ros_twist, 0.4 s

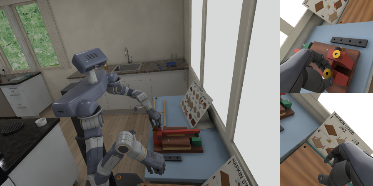R 414 -359 242, 0 0 -100, 99 17 0, 18, tips 15 24 125, 16 69 125, 7 44 74, -10 40 66, -22 39 59. L 376 94 141, 0 1 -100, -80 59 1, 18, tips 16 -33 124, 24 -65 126, 6 -66 125, -10 -41 65, -21 -40 58. Base. Camera 487 -847 887, -18 88 -43, 98 13 -13

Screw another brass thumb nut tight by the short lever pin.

right_twist: {linear: {x: 0.000, y: 0.001, z: 0.000}, angular: {x: 0.00, y: 0.00, z: 0.00}}
right_gripper: {position: 0.018}
right_thumb: {thumb_x: 0.000, thumb_y: 0.000, thumb_z: 0.000}
right_index: {index_x: 0.000, index_y: 0.000, index_z: 0.000}
right_middle: {middle_x: 0.000, middle_y: 0.000, middle_z: 0.000}
right_ring: {ring_x: 0.000, ring_y: 0.000, ring_z: 0.000}
right_little: {little_x: 0.000, little_y: 0.000, little_z: 0.000}
left_twist: {linear: {x: 0.002, y: 0.001, z: -0.001}, angular: {x: -0.02, y: 0.01, z: -1.85}}
left_gripper: {position: 0.003}
left_thumb: {thumb_x: -0.002, thumb_y: 0.001, thumb_z: 0.000}
left_index: {index_x: 0.000, index_y: 0.000, index_z: 0.000}
left_middle: {middle_x: 0.000, middle_y: 0.000, middle_z: 0.000}
left_ring: {ring_x: 0.000, ring_y: 0.000, ring_z: -0.008}
left_little: {little_x: 0.001, little_y: 0.000, little_z: -0.006}
cmd_vel: {linear: {x: 0.000, y: 0.000}, angular: {z: 0.000}}
